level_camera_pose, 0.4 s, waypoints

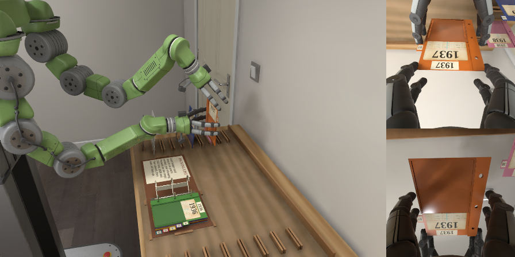R 65 497 1020, 97 2 26, -26 -1 97, 126, tips 19 -75 146, 18 76 146, -18 76 146, -18 -76 146. L 85 398 1023, 58 80 17, -25 -2 97, 121, tips 18 69 146, 18 -68 146, -18 -58 148, -18 59 148. Base. Camera 719, -1 46 89, 100 1 0
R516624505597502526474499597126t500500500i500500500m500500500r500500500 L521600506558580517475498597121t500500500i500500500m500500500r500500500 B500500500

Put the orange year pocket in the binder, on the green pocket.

R516624505597502526474499597107t500511503i500486504m500487504r500514504 L521600506558580517475498597106t500496501i500508502
